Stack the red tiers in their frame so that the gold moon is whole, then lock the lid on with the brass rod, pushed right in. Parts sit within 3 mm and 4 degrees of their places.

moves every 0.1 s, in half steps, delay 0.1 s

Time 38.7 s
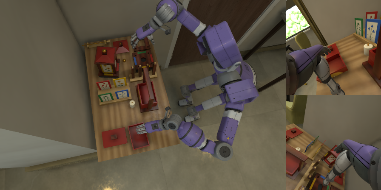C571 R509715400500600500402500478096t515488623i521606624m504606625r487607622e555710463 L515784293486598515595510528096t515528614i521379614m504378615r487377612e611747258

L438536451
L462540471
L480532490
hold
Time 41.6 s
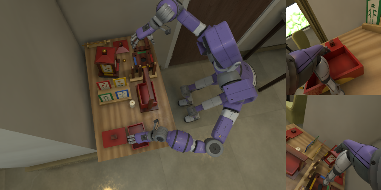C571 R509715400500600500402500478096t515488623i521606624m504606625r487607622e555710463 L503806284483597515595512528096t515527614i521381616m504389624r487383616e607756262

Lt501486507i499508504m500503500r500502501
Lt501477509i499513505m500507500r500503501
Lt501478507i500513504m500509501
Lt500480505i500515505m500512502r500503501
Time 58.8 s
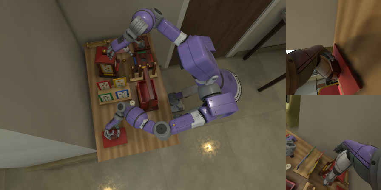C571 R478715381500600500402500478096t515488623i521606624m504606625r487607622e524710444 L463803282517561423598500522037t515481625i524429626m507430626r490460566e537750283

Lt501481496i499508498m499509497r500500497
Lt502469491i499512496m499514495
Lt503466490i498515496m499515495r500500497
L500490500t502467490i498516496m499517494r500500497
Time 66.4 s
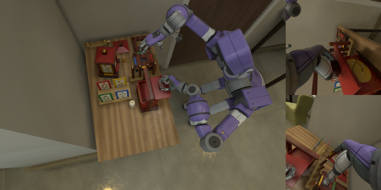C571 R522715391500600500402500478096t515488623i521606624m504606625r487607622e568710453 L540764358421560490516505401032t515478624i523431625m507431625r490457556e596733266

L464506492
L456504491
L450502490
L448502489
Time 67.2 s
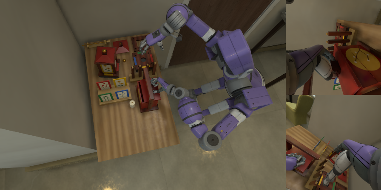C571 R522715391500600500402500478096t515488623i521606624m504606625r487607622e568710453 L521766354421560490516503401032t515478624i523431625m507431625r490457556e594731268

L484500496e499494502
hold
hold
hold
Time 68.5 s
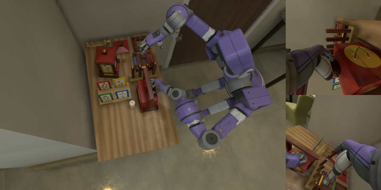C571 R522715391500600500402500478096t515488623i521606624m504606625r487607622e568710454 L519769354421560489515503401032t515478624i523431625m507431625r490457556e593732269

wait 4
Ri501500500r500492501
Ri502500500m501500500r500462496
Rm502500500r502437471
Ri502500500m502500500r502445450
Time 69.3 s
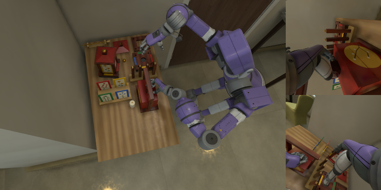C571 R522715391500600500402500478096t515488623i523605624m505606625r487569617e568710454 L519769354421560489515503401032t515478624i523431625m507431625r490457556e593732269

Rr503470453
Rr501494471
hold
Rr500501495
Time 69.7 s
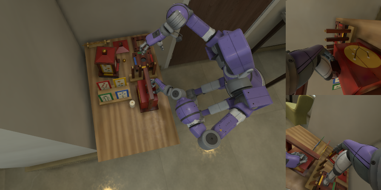C571 R522715391500600500402500478096t515488623i524605624m506606625r490540568e568710454 L519769354421560489515503401032t515478624i523431625m507431625r490457556e593732269

Rt500505501i500492501m500494500 Lt501484497i500508498m499509497
Rt500511501i500486501m500489500 Lt499500500i500501500m500501500
Rt500511501i500486501m500488500 Lt500501500i500499500m500499500
Rt500513500i500489500m500488500 Lt500501500i500498500m500498500
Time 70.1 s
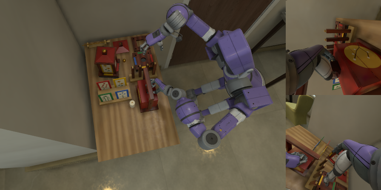C571 R522715391500600500402500478083t515497624i524593626m506597625r490540566e568710454 L519769354421560489515503401036t514481624i523430625m507430625r490457556e593732269

Rt500512500i500489500m500488500 Lt500501500i500498500m500498500
Rt500513500i500489500m500488500 Lt501502500i500497500m500498500
Rt500513500i500489500m500488500 Lt501507500i500490500m500492500r500501504
Rt500512500i500488500m500488500 Lt501511500i500484500m500488500r500502506
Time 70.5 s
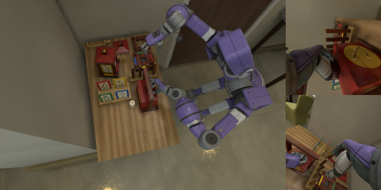C571 R522715391500600500402500478055t515512624i524580626m506582625r490540566e568710454 L519769354421560489516503401042t515483624i523427625m507426625r490457556e593732269

Rt500510500i500488500m500488500 Lt500508500i501483500r500502508
Rt500509500i500494500m500488500 Li501487499
Rt500509500i500494500m500495500 Lr500501504
Rt500503500m500495500 Lr500500502
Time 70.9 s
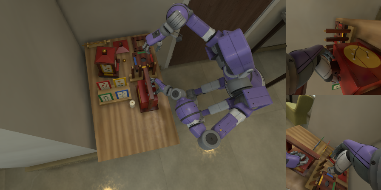C571 R522715391500600500402500478031t515523624i524569626m506569625r490540566e568710454 L519769354421560489516503401063t515491624i524409625m507416625r490460564e593732269

Rt500503500 Li501502500
Ri500497499m500497499 Li500506501r500500501
Rt500508499i499496499m500496499r500500498 Li500507501
Rt500501500i500499500m500499500r500500499 Li500507501
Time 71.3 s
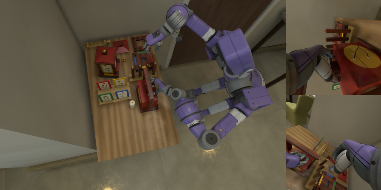C571 R522715391500600500402500478023t515527624i524565625m506566625r490540566e568710454 L519769354421560489515503401062t515491624i524413625m507416625r490460566e593732269

R497502503500504500500i500502500m500501500 L510498502
R490506509498510499500t500498500r500500501 L528492505i500503500
R481512516497518501500t500499500 L544486509
R469518522497526501500 L555482509i500499500
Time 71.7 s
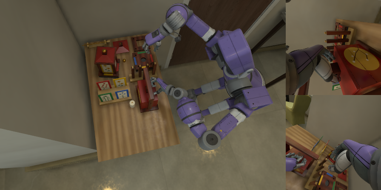C571 R519716392500600499401500485024t515527624i524566625m506566625r490540566e568710454 L524767355421560489515503401059t515491624i524417625m507416625r490460566e594732268

R458524528496534500500 L556478501500496496500
R452526532496538500500 L554474485502488490500
R449530535495540502500 L549468470505480483500
R446532536494540504500 L546462456507474477500e526454478
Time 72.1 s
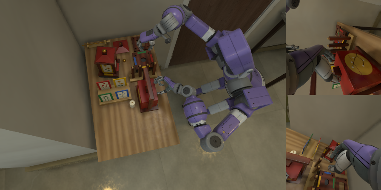C571 R510722398499600496401499511024t515527624i524566625m506566625r490540566e567713454 L536762353426565485523503403060t515491624i524416626m507416625r490460566e597729265

R446532536494536504500 L541460448509472473500e530452474
R444532537494536504500 L538460444509470473500
R452528532497530503500 L536462444511470474500
R461520525497522503500 L537458442513470475500
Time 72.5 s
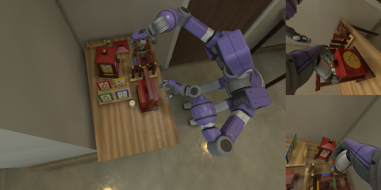C571 R498728406495600492407498536024t515527624i524566625m506566625r490540566e566716453 L545754341443579476543504410060t515491624i524416626m507416625r490460566e604721260

R478514517498512504500 L540458439515472474500
R491506507499506502500 L541456437514472476500
L544454434514470476500e558478470
L550452432514470476500e566480466
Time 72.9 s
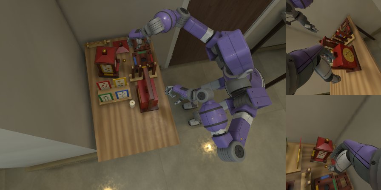C571 R495730408494599492409498541024t515527624i524566625m506566625r490540566e566717452 L555746328463590476562504421060t515491624i524416626m507416625r490460566e616717253

L553452435516472476500e566486471
L554456442517470479500
L554460449517468481500
L556464454518468483500
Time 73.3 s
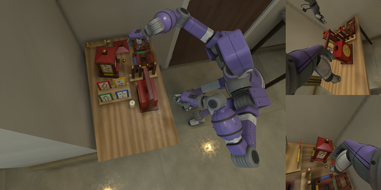C571 R496730407494599492409498541024t515527624i524566625m506566625r490540566e566717452 L567737316482597482578503437060t515491624i524416626m507416625r490460566e629715248

L557466456518468483500
L555468460517468485500
L552470463519468486500e541510489
L550472467518468488500e539514488
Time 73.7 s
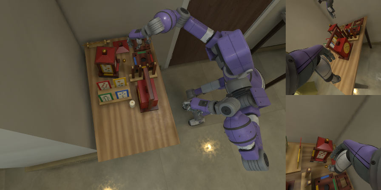C571 R496730407494599492409498541024t515527624i524566625m506566625r490540566e566717453 L579730308494600492590502457060t515491624i524416626m507416625r490460566e640716245

L542478472515474491500e532516490
L533484479511482494500e524512495
L518490488508488497500e512510496
L509496495e504504500
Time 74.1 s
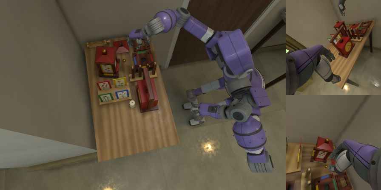C571 R496730407494599492409498541024t515527624i524566625m506566625r490540566e566716453 L587727304499600501596501471060t515491624i524416626m507416625r490460566e645719243

hold
hold
hold
B503498500
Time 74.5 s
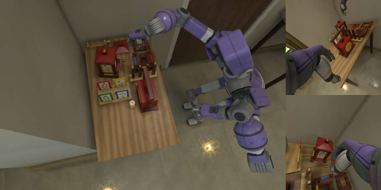C571 R496730407494599492409498541024t515527624i524566625m506566625r490540566e566717452 L587726304500600501596501472060t515491624i524416626m507416625r490460566e645719243

B512494500
B525487500
B537480500
B546474500
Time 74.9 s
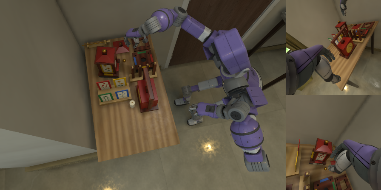C571 R486730410493599492409497541024t515527624i524566625m506566625r490540566e556717455 L578726306499600501596501471060t515491624i524416626m507416625r490460566e636719246

B552471500
B555470500
B554471500
B549473500
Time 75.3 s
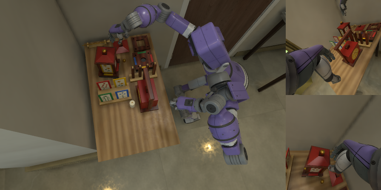C571 R461730417494599492409498541024t515527624i524566625m506566625r490540566e531717462 L552727314500600501596501471060t515491624i524416626m507416625r490460566e611719253

L500500500 B541477500
L504500500500500500500 B530483499
B518490499
hold
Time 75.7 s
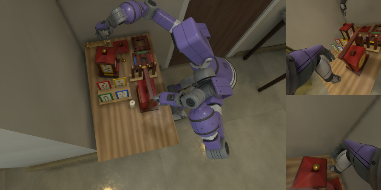C571 R445730423494599492409498541024t515527624i524566625m506566625r490540566e516717467 L536727319500600501596500471060t515491624i524416626m507416625r490460566e595719258

hold
hold
hold
hold
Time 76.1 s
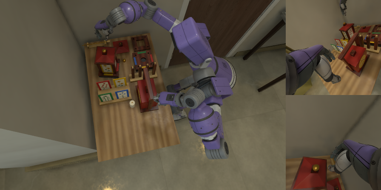C571 R447730422494599492409498541024t515527624i524566625m506566625r490540566e517717467 L538727318500600501596501471060t515491624i524416626m507416625r490460566e596719258

hold
hold
R494514508497506501500
R485532520497512503500
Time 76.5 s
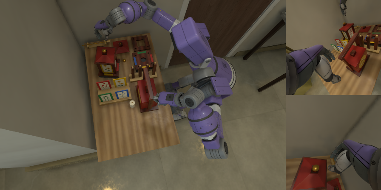C571 R446731423493599491410498543024t515527624i524566625m506566625r490540566e517717467 L537727318500600501596501471060t515491624i524416626m507416625r490460566e596719258

R477554534494522504500
R474566543491528505500
R472576553491532505500
R469582559491536505500
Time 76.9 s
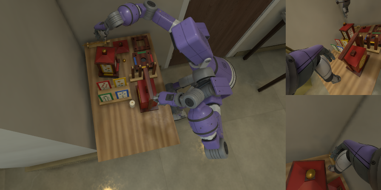C571 R440744431488599488419498559024t515527624i524566625m506566625r490540566e518724471 L537727318500600501596501471060t515491624i524416626m507416625r490460566e596719258

R473584560493538506500
R477580562493536506500
R480578563495536507500
R482578564495536507500
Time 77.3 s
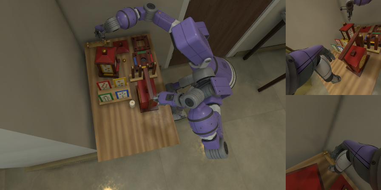C571 R435760444481597487437498578024t515527624i524566625m506566625r490540566e519731475 L537727318500600501596501471060t515491624i524416626m507416625r490460566e596719258

R485580567496538505500
R487578568496538505500
R487580568498538506500
R487578564498534506500
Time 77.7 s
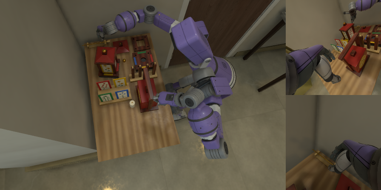C571 R431777458474596490461499592024t515527624i524566625m506566625r490540566e520738476 L537727318500600501596501471060t515491624i524416626m507416625r490460566e596719258

R485578557498530506500
R485574546498526504500
R489560528499518502500
R490544513499510502500
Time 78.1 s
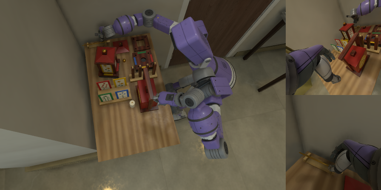C571 R428792468470595493479500598024t515527624i524566625m506566625r490540566e519743473 L537727318500600501596501471060t515491624i524416626m507416625r490460566e596719258

R494522504
hold
hold
R500500500
hold
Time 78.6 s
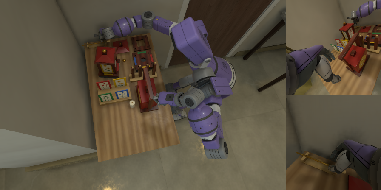C571 R427795468470595494480500598024t515527624i524566625m506566625r490540566e518745472 L537727318500600501596501471060t515491624i524416626m507416625r490460566e596719258

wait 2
R496510500
R492522499
R488532497
R488534497
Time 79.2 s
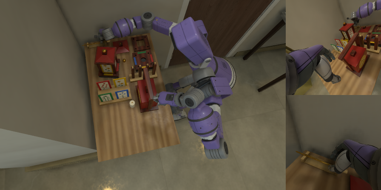C571 R426799468470595494480500598024t515527624i524566625m506566625r490540566e517746470 L537727318500600501596501471060t515491624i524416626m507416625r490460566e596719258

R490530498
R493524497
R496514498
hold
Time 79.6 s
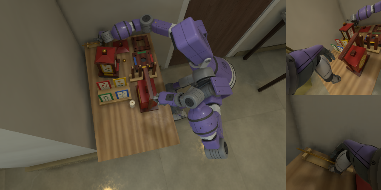C571 R424804468470595494480500598024t515527624i524566625m506566625r490540566e516748467 L537727318500600501596501471060t515491624i524416626m507416625r490460566e596719258

R500500500
hold
Rt500502500i500498500m500498500
Rt500505500i500496500m500496500
hold
Rt500504500i500496500m500496500
Rt500504500i500496500m500496500
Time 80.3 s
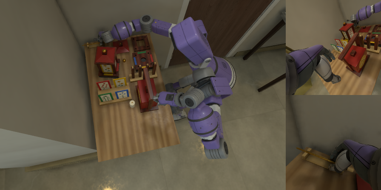C571 R424804468470595494480500598017t515532624i524563625m506563625r490540566e516748467 L537727318500600501596501471060t515491624i524416626m507416625r490460566e596719258

Ri500496500m500496500
Rt500504500i500496500m500496500
Rt500504500i500496500m500496500
Rt500504500i500496500m500496500
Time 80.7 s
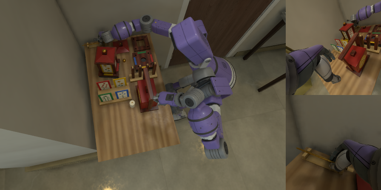C571 R424804468470595494480500598008t515536624i524558625m506558625r490540566e516748467 L537727318500600501596501471060t515491624i524416626m507416625r490460566e596719258

Rt500504500i500496500m500496500
Rt499500500i500495500m500496500
Rt500502500i500499500m500499500
Rt500507498i499498499m500498499r500500499
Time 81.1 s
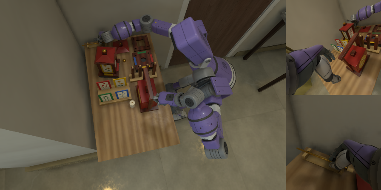C571 R424804468470595494480500598003t515537625i524555626m506555626r490540566e516748467 L537727318500600501596501471060t515491624i524416626m507416625r490460566e596719258

Rt501513495i499497498m500497497r500500497
R500498500t501514495i499495498m500495497
R500482500i499493498m500493497r500500497
R500462500r500500497
